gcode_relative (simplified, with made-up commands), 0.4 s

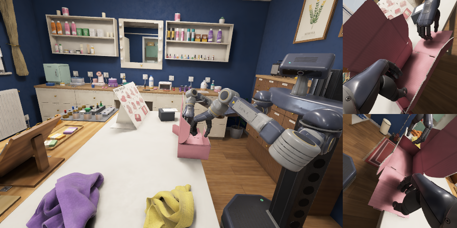R 533 -217 829, 0 0 -100, 19 98 0, 36, tips 15 21 124, 21 73 126, 4 73 125, -12 73 122, -27 75 109. L 510 57 908, -1 0 -100, -86 51 1, 36, tips 15 -21 124, 21 -72 125, 4 -72 125, -12 -73 122, -27 -75 109. Base. Camera 667 796 1251, 0 -95 -32, -100 -1 5

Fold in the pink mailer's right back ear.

T1 G91 G1 X8.1 Y-55.6 Z-0.9 A0.4 B0.2 C-5.4 S36.0
T2 G91 G1 X25.0 Y-38.4 Z-58.1 A0.2 B-0.1 C14.3 S36.5
